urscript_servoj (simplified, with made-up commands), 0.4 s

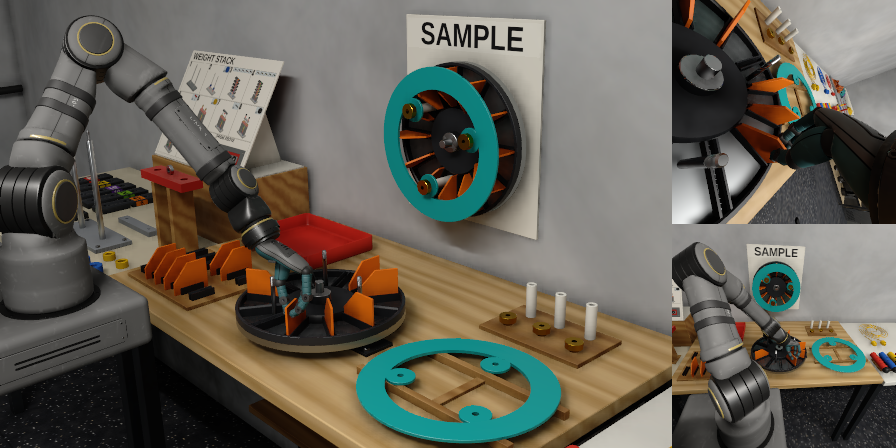R joints -36 37 -53 129 -33 16 81, 377 -189 880, -21 -11 -97, 46 -89 0, 1, tips 13 33 105, 18 46 105, 3 47 106. Torso joints 576. Base. Camera -351 -1185 1430, 61 73 -31, 76 -65 -4
servoj([-0.6210, 0.6371, -0.9334, 2.2592, -0.5749, 0.2706, 1.4104])
rq_move(253)
set_thumb([0.013, 0.033, 0.105])
set_index([0.018, 0.046, 0.105])
set_middle([0.003, 0.047, 0.106])
set_torso([0.576])
set_base([0.000, 0.000, 0.0000])

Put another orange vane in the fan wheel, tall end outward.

rq_move(234)
set_thumb([0.013, 0.031, 0.105])
set_index([0.018, 0.049, 0.106])
set_middle([0.003, 0.050, 0.106])
set_base([0.000, 0.000, -0.0001])
